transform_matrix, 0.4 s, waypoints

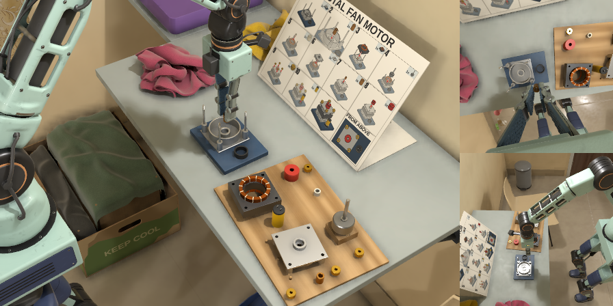R 538 57 158, -1 0 -100, 0 -100 0, 14. Base. Camera -60 -761 1092, 41 55 -73, 80 -59 0
matrix: 1.000 0.000 -0.005 0.538 0.000 -1.000 -0.002 0.057 -0.005 0.002 -1.000 0.158; gripper: 0.014
base: 0.000 0.000 0.000

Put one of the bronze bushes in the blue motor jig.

matrix: 1.000 0.000 -0.005 0.568 0.000 -1.000 -0.001 0.106 -0.005 0.001 -1.000 0.105; gripper: 0.000
